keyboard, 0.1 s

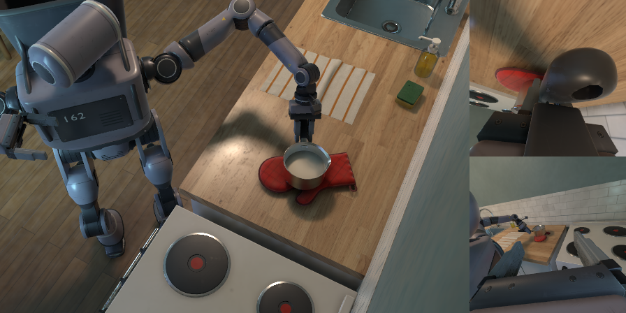R -484 1022 722, 99 7 -7, -7 0 -100, 94. L 208 1293 910, 1 87 -49, 100 2 4, 30. Camera 1362, -1 84 54, 100 1 0

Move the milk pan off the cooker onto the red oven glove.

L> x10
